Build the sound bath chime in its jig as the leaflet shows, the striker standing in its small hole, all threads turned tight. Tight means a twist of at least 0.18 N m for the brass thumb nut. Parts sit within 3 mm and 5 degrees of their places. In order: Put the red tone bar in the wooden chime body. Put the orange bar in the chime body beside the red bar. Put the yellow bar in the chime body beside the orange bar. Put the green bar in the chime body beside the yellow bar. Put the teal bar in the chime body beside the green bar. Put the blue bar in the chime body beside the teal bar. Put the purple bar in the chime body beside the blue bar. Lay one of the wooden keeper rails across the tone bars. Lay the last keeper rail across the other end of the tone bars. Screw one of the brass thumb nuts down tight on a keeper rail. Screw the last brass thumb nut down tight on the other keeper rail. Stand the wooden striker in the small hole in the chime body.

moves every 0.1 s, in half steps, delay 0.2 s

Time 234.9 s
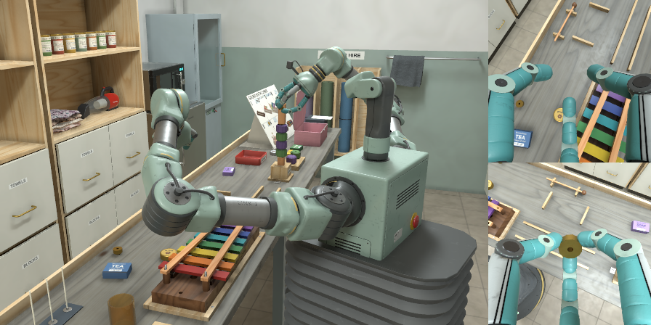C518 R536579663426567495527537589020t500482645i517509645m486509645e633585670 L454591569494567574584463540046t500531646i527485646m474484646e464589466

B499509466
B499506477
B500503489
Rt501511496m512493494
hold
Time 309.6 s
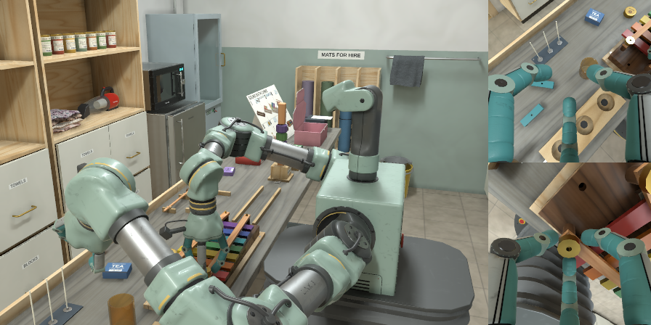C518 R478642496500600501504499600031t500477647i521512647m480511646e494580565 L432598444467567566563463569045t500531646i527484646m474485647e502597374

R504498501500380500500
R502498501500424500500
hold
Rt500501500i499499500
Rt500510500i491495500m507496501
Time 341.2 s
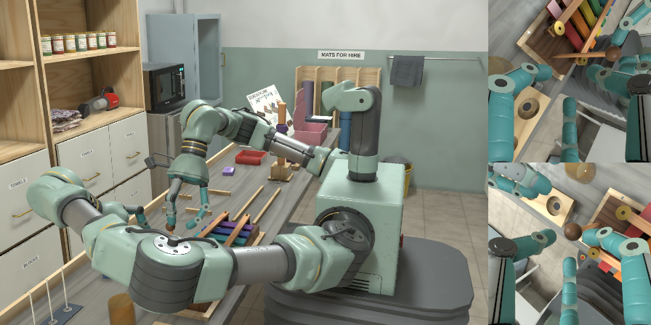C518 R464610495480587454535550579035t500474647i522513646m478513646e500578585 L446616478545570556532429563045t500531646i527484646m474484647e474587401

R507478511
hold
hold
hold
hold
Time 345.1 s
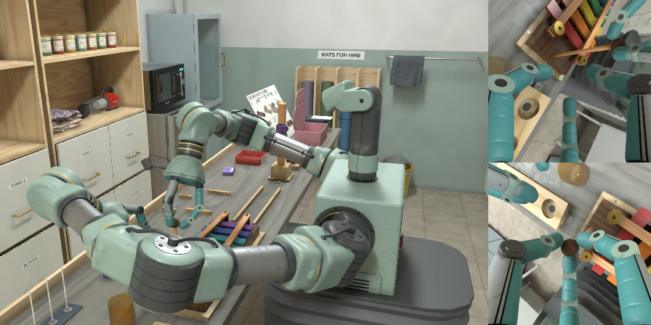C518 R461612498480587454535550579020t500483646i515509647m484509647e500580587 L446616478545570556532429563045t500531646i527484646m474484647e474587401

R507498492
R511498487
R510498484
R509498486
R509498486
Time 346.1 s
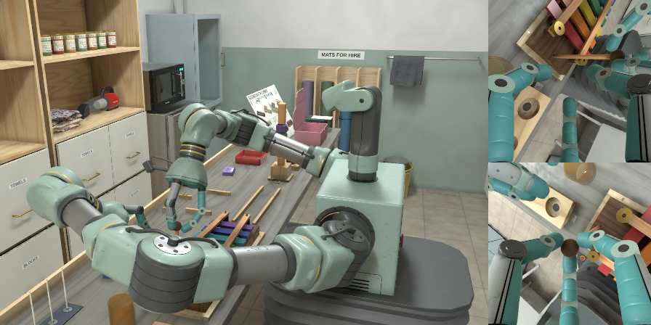C518 R463612494480587454535550579020t500483647i515509647m484509646e499579584 L446616478545570556532429563045t500531646i527484646m474484647e474587401

Rt500499500i501500500m499500500
Rt500498500i502501500m498501500
R504498501t500496500i503502500m497502500
Rt500495500i504503500m496503500
Rt500493500i506503500m495503500
Rt500495500
hold
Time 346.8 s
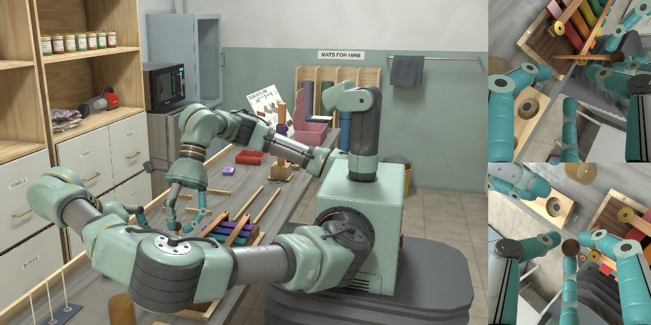C518 R463613493480587454535550579026t500479647i518511647m482511647e499579584 L446616478545570556532429563045t500531646i527484646m474484647e474587401

hold
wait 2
R504496501
R504488506
R507480511
R509472516
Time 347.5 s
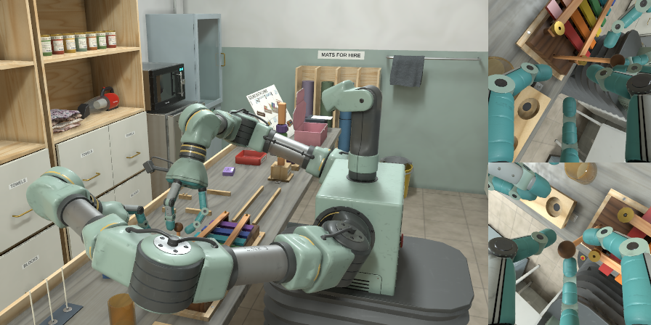C518 R463612493480587454535550579036t500474647i523513647m478513647e499579584 L446616478545570556532429563045t500531646i527484646m474484647e474587401

R511468517
R511468517
R510470514
R507478511
hold
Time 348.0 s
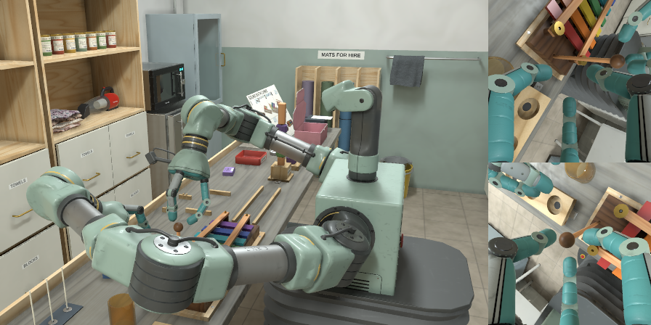C518 R465607496480587454535550579036t500474647i523513647m478513647e501576586 L446616478545570556532429563045t500531646i527484646m474484647e474587401

hold
hold
hold
R505506493
R505516487
R504522482
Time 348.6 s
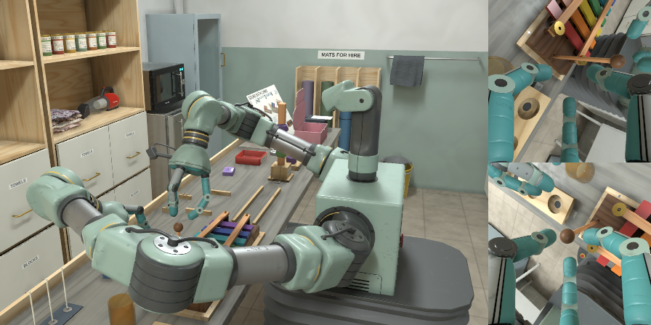C518 R465606497480587454535550579036t500474647i523513647m478513647e501575587 L446616478545570556532429563045t500531646i527484646m474484647e474587401

R503522484
R502518488
R501516490
R500514494
R500512494
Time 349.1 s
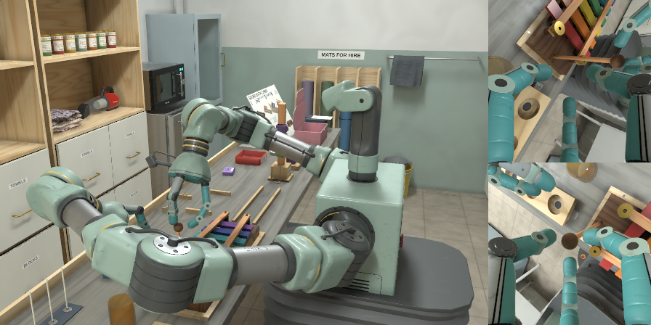C518 R465610494480587454535550579036t500474647i523513647m478513647e500577585 L446616478545570556532429563045t500531646i527484646m474484647e474587401

R501508496
hold
R502500501
Rt500504500i496498500m503498500
Rt500509500i492496500m507496500
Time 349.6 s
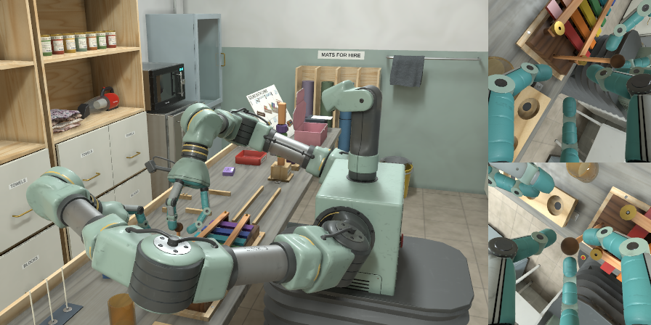C518 R465612493480587454535550579036t500474647i523513647m478513647e499578584 L446616478545570556532429563045t500531646i527484646m474484647e474587401

Rt500502499i497498499m503498499
Rt500502500i498499500m502498500
Rt500505500i496497500m504497500
Rt500504500i496498500m503498500
Rt500505500i496498500m504498500
Rt500501499i497499499m503499499
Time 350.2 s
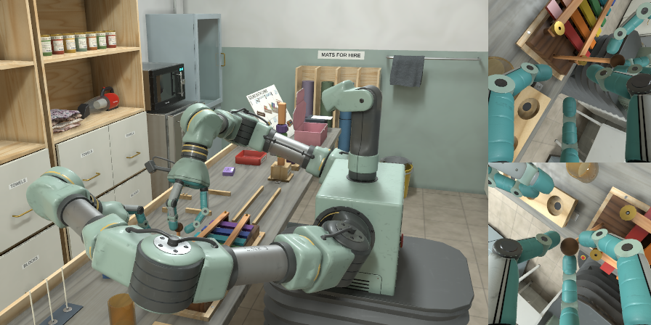C518 R464612493480587454535550579024t500480647i518510647m482510647e499579584 L446616478545570556532429563045t500531646i527484646m474484647e474587401

hold
R501498504
R499498508
R495498513i498499499m502499499
R495498515
R495496515
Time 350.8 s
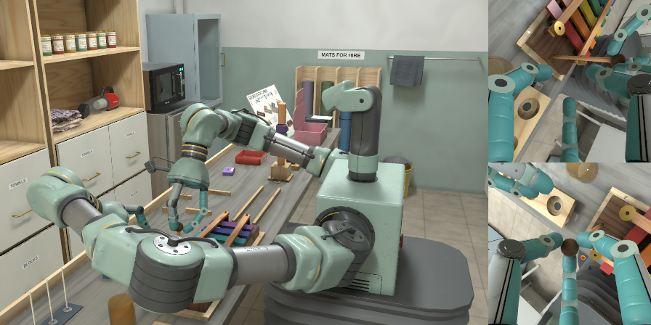C518 R464612493480587454535550579020t500482646i515509647m484509647e499579584 L446616478545570556532429563045t500531646i527484646m474484647e474587401

R497496516
R497496514
R497498514
R495498513i498498499
R495498513
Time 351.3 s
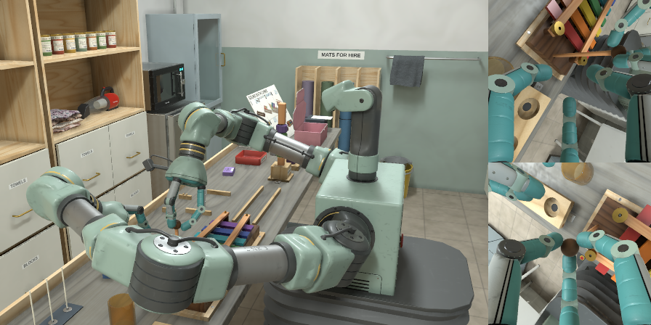C518 R463612496480587454535550579020t500483646i515509647m484509647e500579586 L446616478545570556532429563045t500531646i527484646m474484647e474587401

hold
hold
hold
hold
R505498498
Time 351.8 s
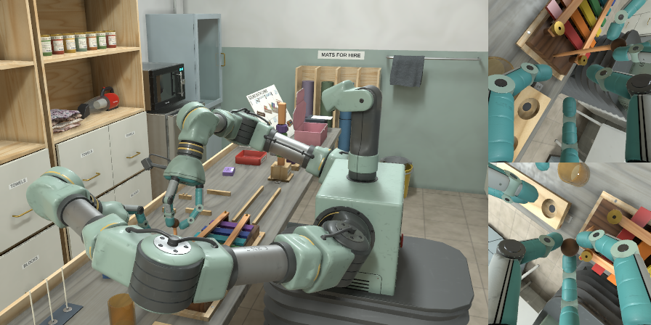C518 R462612498480587454535550579020t500482646i516509647m485509647e500579587 L446616478545570556532429563045t500531646i527484646m474484647e474587401

R507498492
R510498489
R512498485
R511498487
R509498486
R508498488
R508498488
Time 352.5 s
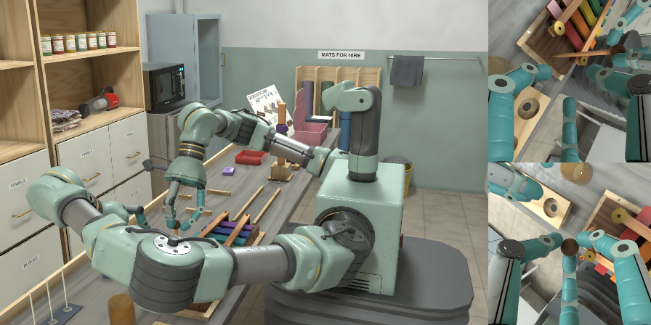C518 R462612496480587454535550579020t500482646i516508647m485509647e500579586 L446616478545570556532429563045t500531646i527484646m474484647e474587401

hold
Rt500501500i498499499m501499499
Ri499500500
Rt500499500i501500500m499500500
Rt500498500i502501500m498501500
